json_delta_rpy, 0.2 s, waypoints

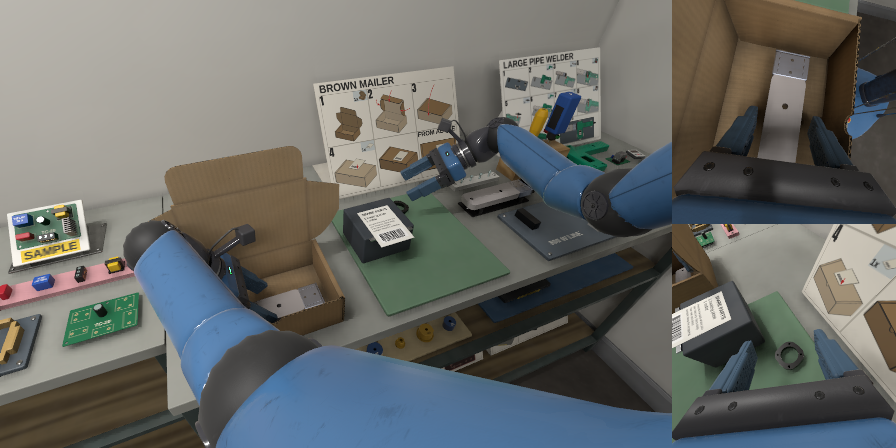R 615 -349 91, 53 63 -58, 77 -64 0, 76. L 586 97 45, -19 -52 -83, -94 34 0, 68. Base. Camera 215 248 566, 56 -50 -66, -66 -75 1

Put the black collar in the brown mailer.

{"right": {"position": {"x": -0.3, "y": -0.2, "z": 0.3}}, "left": {"position": {"x": -0.2, "y": 1.0, "z": 37.6}, "rotation": {"roll": -0.3, "pitch": -0.6, "yaw": 0.5}}, "base": {"forward": 0.0, "left": -0.1, "turn_left": 0.0}}
